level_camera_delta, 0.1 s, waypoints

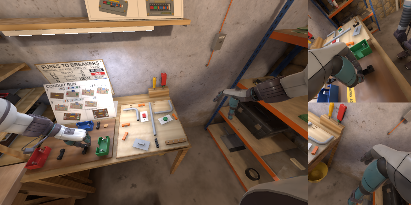R 417 461 420, 0 100 0, -14 0 99, 119, tips 21 -14 152, 30 130 154, 6 130 155. L -412 613 255, -1 100 -1, -97 -1 -25, 1, tips 21 -43 152, 25 -74 154, 9 -56 78. Base. Head -8 45. Camera 1525, 0 71 71, 100 0 0

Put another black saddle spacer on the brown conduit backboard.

R500500500 L500509500500501500499t503484495i502515495m500500500 B500500500
